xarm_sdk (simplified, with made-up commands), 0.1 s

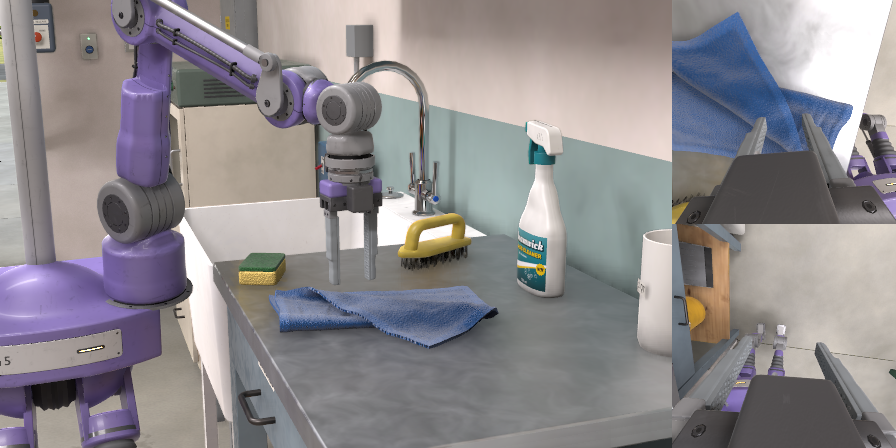R 393 -97 1108, 0 0 -100, 0 -100 0, 80. L 358 421 958, 0 0 -100, 7 -100 0, 44. Camera 1512 -8 1324, -92 32 -23, 34 94 -2
right.set_servo_cartesian([392.6, -97.2, 1107.6, 180.0, 0.0, 0.0])
right.set_gripper_position(850)
left.set_servo_cartesian([358.3, 420.7, 958.4, -179.9, -0.1, 3.8])
left.set_gripper_position(470)

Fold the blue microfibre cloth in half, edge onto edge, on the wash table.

right.set_servo_cartesian([392.5, -97.3, 1107.6, 180.0, 0.0, 0.0])
left.set_servo_cartesian([313.2, 396.9, 957.4, -179.9, -0.1, 12.3])
